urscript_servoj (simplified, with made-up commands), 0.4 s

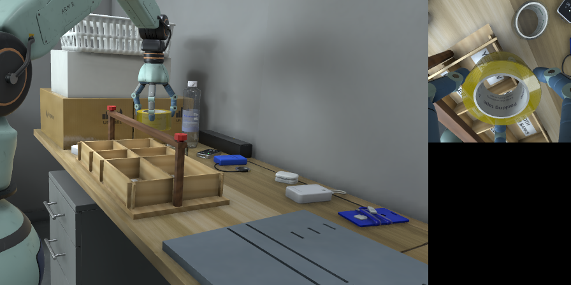R joints -45 44 59 -9 69 108, 446 447 158, 2 -1 -100, 50 -87 2, 97, tips 0 -54 146, 49 30 146, -50 30 146. Torso joints 199. Base. Camera -61 -661 325, 54 82 -20, 84 -54 6
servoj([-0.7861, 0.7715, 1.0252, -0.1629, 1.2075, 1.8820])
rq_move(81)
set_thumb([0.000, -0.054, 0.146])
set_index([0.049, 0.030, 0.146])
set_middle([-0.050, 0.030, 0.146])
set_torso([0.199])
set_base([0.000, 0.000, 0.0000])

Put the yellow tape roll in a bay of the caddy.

servoj([-0.8064, 0.6979, 1.2491, -0.1464, 1.0151, 1.9349])
rq_move(107)
set_thumb([0.000, -0.035, 0.144])
set_index([0.034, 0.018, 0.145])
set_middle([-0.032, 0.016, 0.145])
